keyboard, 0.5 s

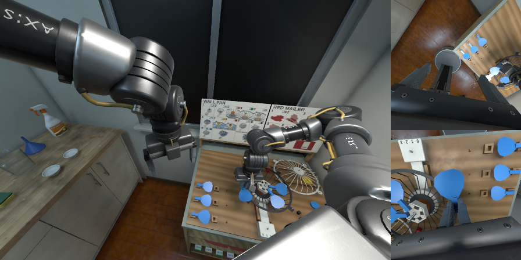R 236 621 328, -1 100 0, -100 -1 2, 11. L -67 334 245, 0 100 0, 93 0 37, 110. Base. Head -22 39. Camera 1636, 0 63 78, 100 0 0

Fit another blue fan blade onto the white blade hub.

R> d88 r2 s8 e32 x11
